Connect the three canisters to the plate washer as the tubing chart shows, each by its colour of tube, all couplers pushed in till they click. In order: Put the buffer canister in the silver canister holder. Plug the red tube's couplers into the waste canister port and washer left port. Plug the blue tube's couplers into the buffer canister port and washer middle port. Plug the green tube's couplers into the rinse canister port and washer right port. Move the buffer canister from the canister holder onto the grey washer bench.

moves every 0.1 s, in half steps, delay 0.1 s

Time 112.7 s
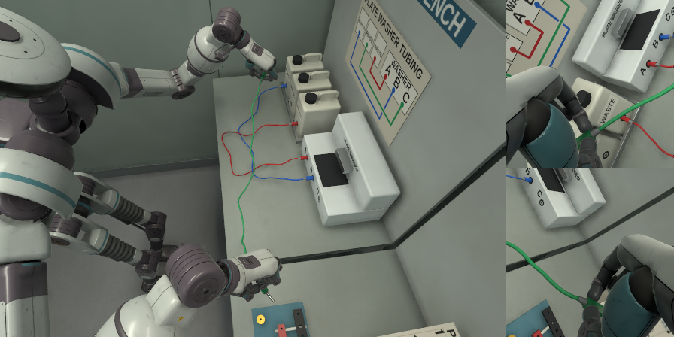C556 R509688292517595474583500556000t524543634i527571636m509556579e403677217 L514688486511595529407500536001t525458633i527429635m509443578e419720517

hold
hold
hold
hold
hold
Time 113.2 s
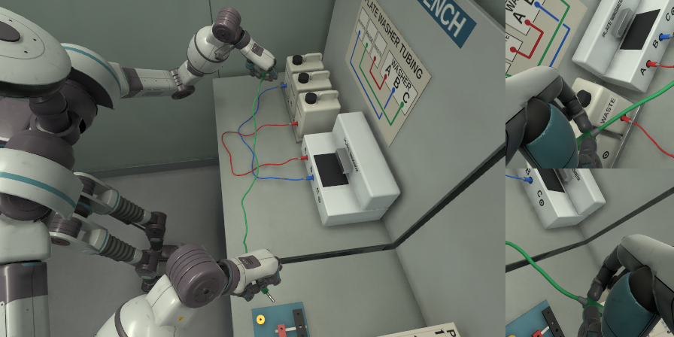C556 R509688292517595474583500556000t524543634i527571636m509556579e403677217 L514688486511595529407500536001t525458633i527429635m509443578e419720517

hold
hold
hold
hold
hold
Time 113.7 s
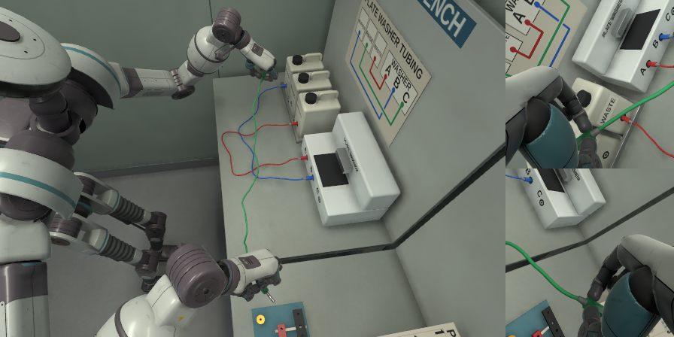C556 R509688292517595474583500556000t524543634i527571636m509556579e403677217 L514688486511595529407500536001t525458633i527429635m509443578e419720517

hold
hold
hold
hold
hold
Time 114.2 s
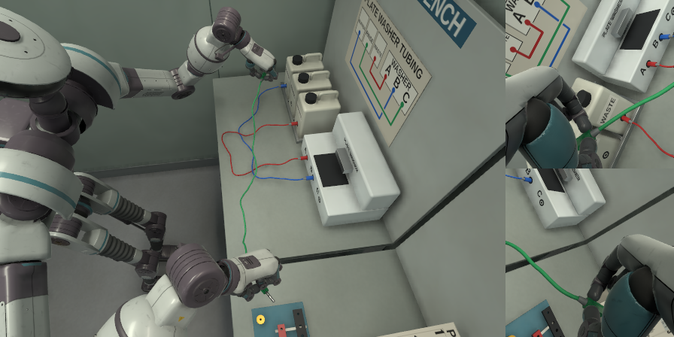C556 R509688292517595474583500556000t524543634i527571636m509556579e403677217 L514688486511595529407500536001t525458633i527429635m509443578e419720517

hold
hold
hold
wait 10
R510502525 L500500522e479484526
R521504551500498500500 L501502548e456464554
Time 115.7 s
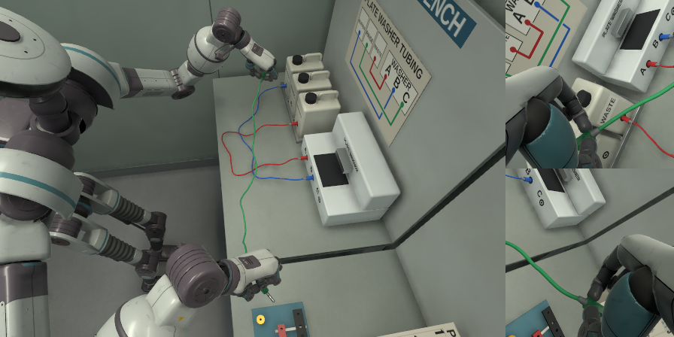C556 R509688292517595474583500556000t524543634i527571636m509556579e403677217 L514688486511595529407500536001t525458633i527429635m509443578e419720517

R535504582500494500500t501508496 L502506578500502500500t500492497m500501501e429444578
R542504602500492500500t501507497 L504508596t500491496i502510494e430454565
R546506614500492500500t501508496 L503506608t501489495i503511493
R548508615498492499500t501507497i501492496 L504508611498504499500t502487494i503513492
R550508614498490499500 L504508611t502486494i503514491
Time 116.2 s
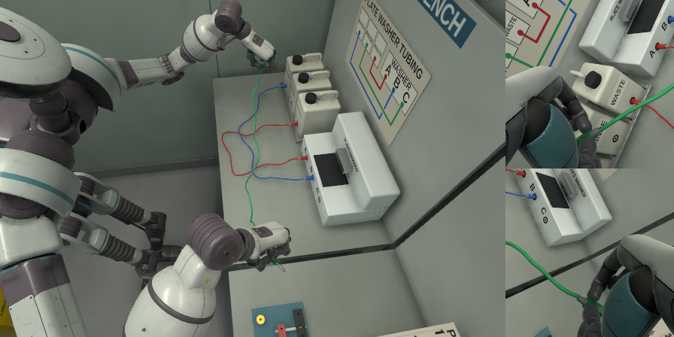C556 R517690313518595476580500559000t525543633i527571636m509556579e425689230 L514689504511595529407499537000t524457633i528429635m509444579e406710531

R549506616500488500500 L503506613501504498500t502485493i502516490
R547506617500488500500 L501508614e474492511
R547506617500488500500t501508496i502491495 L501508614500502500500t503485494i500517490e481490510
R548510615501488498500t501510495i502489494 L503510613500504500500e486488509
R548514613501488498500t501512495i502488493 L504514611e487486512
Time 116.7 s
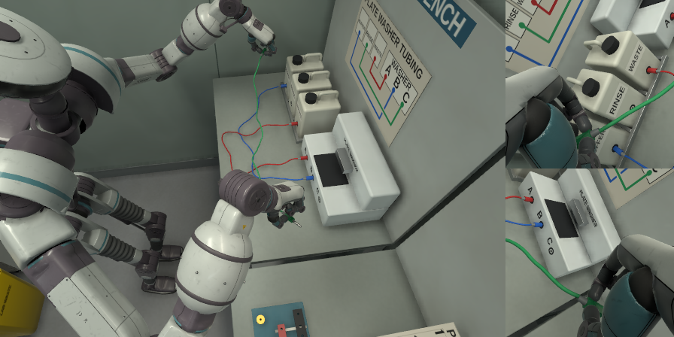C556 R529691342520595477574501567000t525543633i527571636m509556579e450695252 L515691532512595528408500539000t524457633i527429636m509444579e398708534

R545530610501488498500t502513494i503486492 L503530604503504499500e486494508
R542550602501488498500t502515493i503485491 L503546598e486504503
R533578580501490498500t502516492i504484490 L501568580e483516493
R523602556503492499500 L500586560500502500500e482530486
R513618528503494499500 L500600534
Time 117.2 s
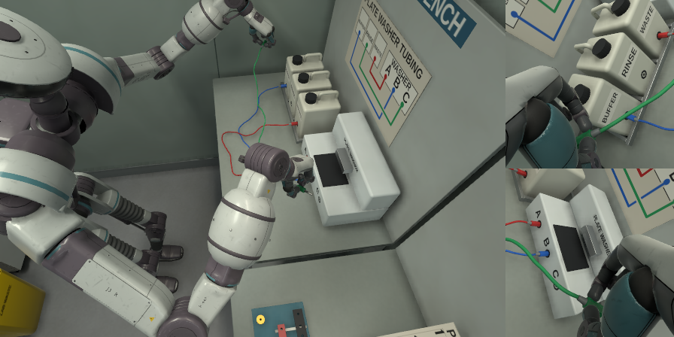C556 R540701369522595478568501574000t525543633i527571636m509556579e462700272 L516701558513595528409500542000t524457634i528429636m509444579e395707536

R505628508503494499500 L499608514
R501626498501496498500 L499608502
R500624496 L498606499t502488495i502514491m500500499
R499610497 L500592500t502491496i502511493
R501588498e471528493 L502574494t502494497i502509494
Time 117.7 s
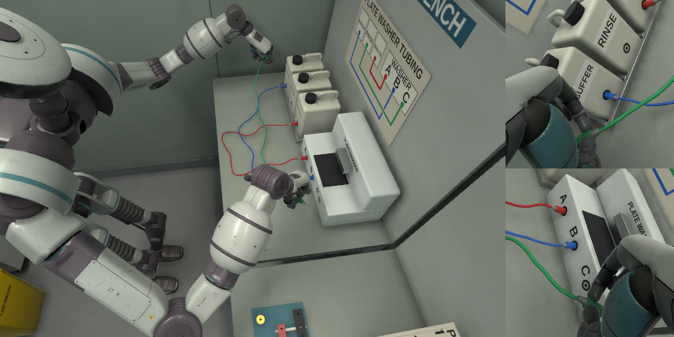C556 R542731373523595480565500576000t525543633i527571636m509556579e454714274 L516727563513595527410500543000t524457634i527429636m509444578e389718530

R503554503496492500500 L508542469504506501500t502493497
R506528511490482503500 L515516439506514502500e507514488
R509514516487474506500 L522500416507528505500t501492497m500500501e517504494
R511512517486470508500 L525502409508540507500t501493497i502508495e526494499
R511510515484468507500t501514493i503485491 L523502412509546510500t501492497i502509495
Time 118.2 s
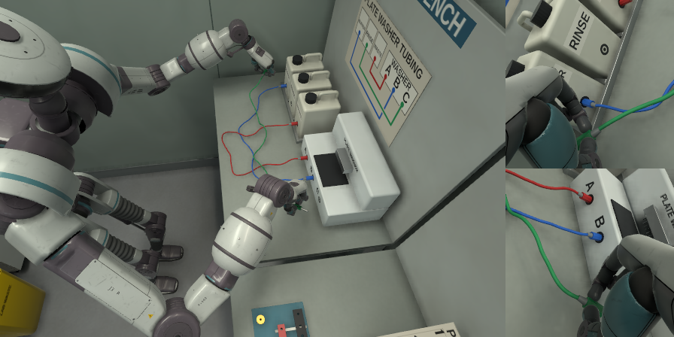C556 R543745375524594477556506582000t525543633i527571636m509556579e453716275 L519737553514595529414497552000t525458634i527429635m509444578e389723526

R509510514484466507500t501515492i503484490 L522502416507548509500t501490496i502511494
R505510515484466507500 L520502420507550509500t501488496i502512493
R508508514483468506500 L520500422509550510500t502487495i503513492
R508508514482468508500 L520498422508550512500t502485493i503515490
R509508514484468509500 L522502421508548512500t502484492i502517489e556488489
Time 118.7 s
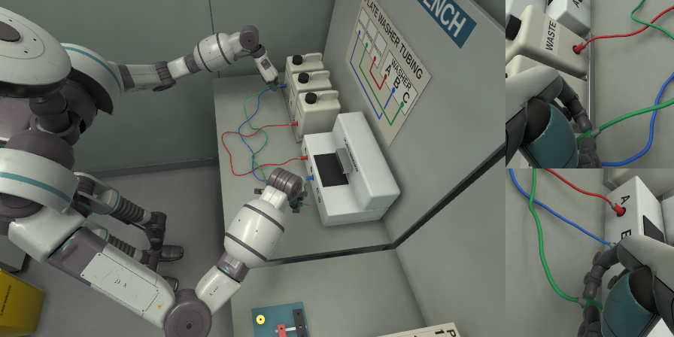C556 R546748378526592470530521593000t524544633i534570636m509556579e461709280 L524738532519593531443485581000t524457634i528429636m509444579e398718528

R509510514484468509500 L527512420507548509500t503485493e561496481
R512510513484468507500t503515492 L532524422507544509500
R514510514484470507500 L534540445505534508500
R517508511487474506500 L535550471502522505500
R518508509490482505500t503514493i496486491 L528552489
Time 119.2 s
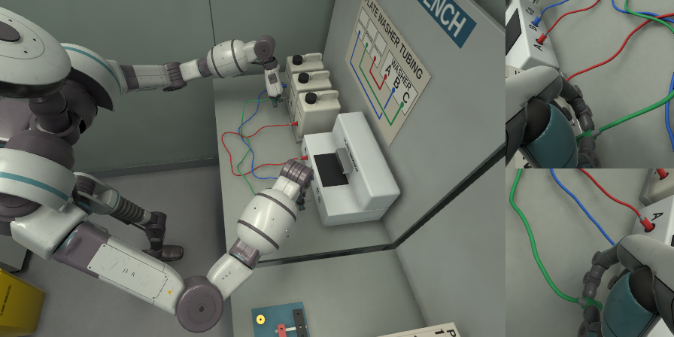C556 R549750381530589465502536593000t525544633i534570636m509556579e468704288 L531742513523593530479475595000t524456633i531429636m509444579e412716524

R517506507495490502500i496485490 L520540499500504500500
R511502504497496501500t503511495i495488493m500501499 L510518502
Rt503507497i496492495 L502504501t504487494i500516489
Rt503507497i500493495 Lt504491496i499512492m500499499
Ri501493496 L498500499t503494498i499509494
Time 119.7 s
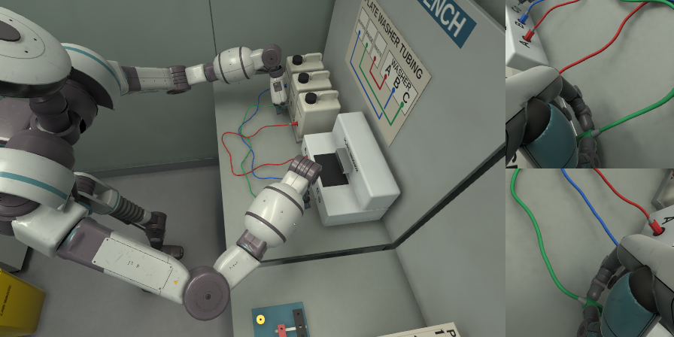C556 R552751383531588464492541591000t526543633i528571636m509556578e471701293 L536751512523593529484474595000t524456633i529429636m509444579e416718521

Li501508495
hold
hold
R502502501499498502500 L502500501499502502500
R506504500500494506500 L504502501500504504500
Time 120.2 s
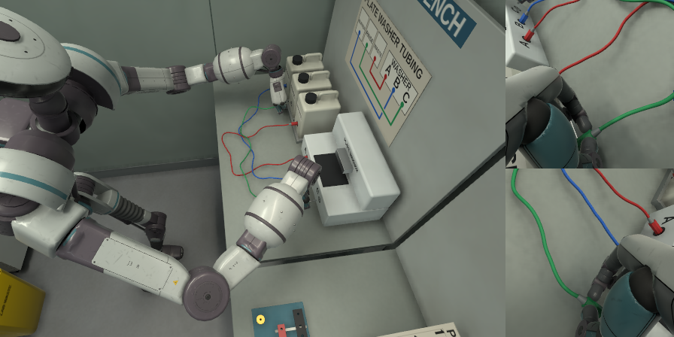C556 R552751383531588464492541591001t527543634i527571635m509557578e471701293 L536751512523593529484474595001t526458634i527429635m509443578e416718521

R510504502499490508500 L505502504500506506500
R512504502498490510500 L505506504499508508500
R510504502499492508500 L505504504499508508500
R510504502t500507497m500499501 L507502503
R511502500499498502500 L508500501
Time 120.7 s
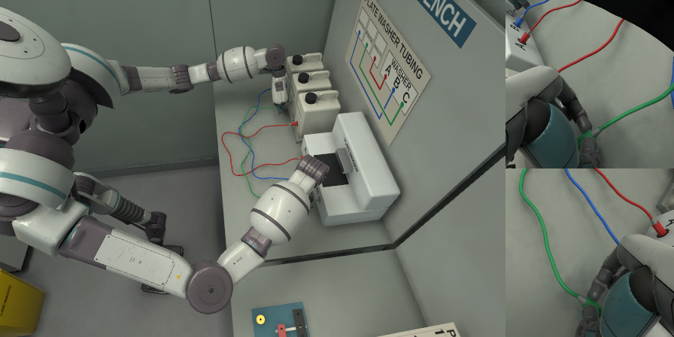C556 R554752383528589465483541590001t527543634i527571635m509557578e473700297 L536752513520594527491474596001t526458634i527429635m509443578e420716520

R512500502 L508498501
R512496502 L506496500
R509496504 L509494499
R509494504 L509492499t501492497i502509495m500501501
R509496504 L511490498t501490496i502510494
